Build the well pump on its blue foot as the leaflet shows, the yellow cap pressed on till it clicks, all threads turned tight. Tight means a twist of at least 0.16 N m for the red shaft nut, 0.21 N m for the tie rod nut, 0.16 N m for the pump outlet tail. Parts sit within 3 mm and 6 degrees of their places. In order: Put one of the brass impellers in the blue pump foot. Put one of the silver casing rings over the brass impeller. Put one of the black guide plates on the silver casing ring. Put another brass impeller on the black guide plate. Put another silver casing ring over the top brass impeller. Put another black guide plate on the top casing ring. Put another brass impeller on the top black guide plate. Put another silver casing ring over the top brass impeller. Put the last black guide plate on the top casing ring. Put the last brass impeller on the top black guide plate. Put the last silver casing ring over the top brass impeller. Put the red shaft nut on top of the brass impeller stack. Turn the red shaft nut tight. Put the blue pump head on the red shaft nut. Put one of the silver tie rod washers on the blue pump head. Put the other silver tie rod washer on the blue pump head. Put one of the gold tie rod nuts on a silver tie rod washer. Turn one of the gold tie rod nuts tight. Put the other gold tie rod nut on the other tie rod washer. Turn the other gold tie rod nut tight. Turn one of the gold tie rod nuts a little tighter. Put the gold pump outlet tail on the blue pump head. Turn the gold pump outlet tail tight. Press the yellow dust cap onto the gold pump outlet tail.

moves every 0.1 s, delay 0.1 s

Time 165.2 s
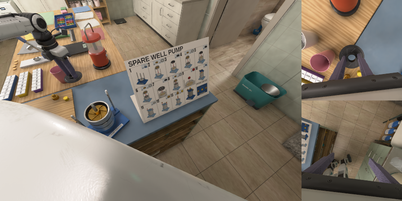C554 R620543259500600499561500421128e625509192 L391615377500600500591500459041e384532303 E523554

B500500580
B500500578
B500500575
B500500571
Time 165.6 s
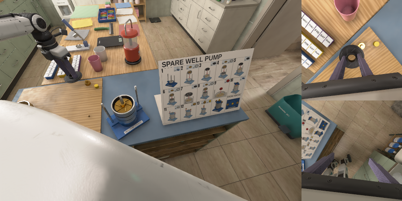C554 R620542259500600499561500421128e625509192 L391615377500600500591500459041e384532303 E523554

B500500567
B500500563
L501499500 B500500558
B500500551
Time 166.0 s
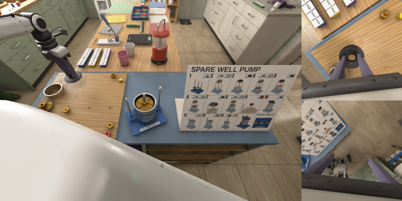C554 R620542259500600499561500421128e625509192 L391615377500600500591500459041e384532303 E523554

R501500499 B500500545
B500500538
B500500531
L501500501 B500500524
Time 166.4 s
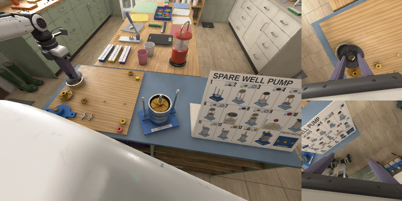C554 R620542259500600499561500421128e626509192 L391615377500600500591500459041e384532303 E523554

B500500517
R501500499 L502500501 B500500509
hold
hold
